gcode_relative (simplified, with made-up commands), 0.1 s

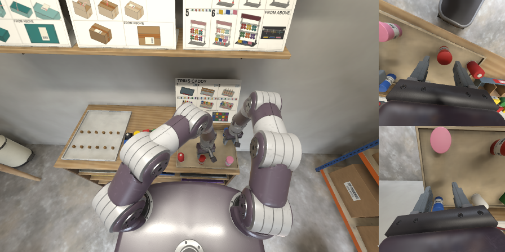R 468 -227 937, 1 1 -100, -21 98 1, 49. L 374 -69 936, -1 0 -100, -21 98 1, 60. Base. Camera 15 5 1757, 57 2 -82, 4 -100 0

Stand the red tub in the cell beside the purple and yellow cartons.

T1 G91 G1 X-0.1 Y-1.0 Z-0.2
T2 G91 G1 X0.0 Y-1.0 Z-0.1
